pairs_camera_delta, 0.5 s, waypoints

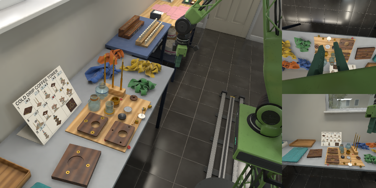R 199 -160 1386, -10 77 63, -2 63 -78, 26. Base. Camera 1189, 10 -77 -63

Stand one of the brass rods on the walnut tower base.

position x=-154 y=-44 z=+123 rotation rx=+2.5 ry=-19.4 rz=-15.2 | base forward=+0 left=+0 turn_left=+0.0
